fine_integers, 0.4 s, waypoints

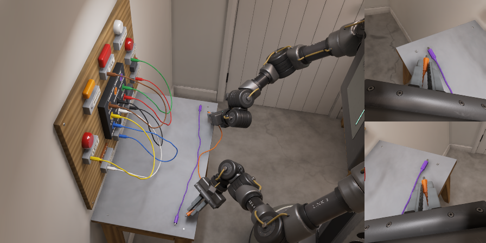R 574 -229 912, 56 -53 -64, -76 -64 -13, 11. L 577 232 905, 55 53 -64, 75 -66 10, 11. Base. Camera 507 859 2198, 11 -62 -78, -98 -19 1
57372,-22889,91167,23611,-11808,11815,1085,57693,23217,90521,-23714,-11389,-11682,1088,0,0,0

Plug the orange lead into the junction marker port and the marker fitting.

56983,-21400,91442,24744,-10773,12373,0,57309,22886,90729,-24619,-10310,-12334,20,0,0,4
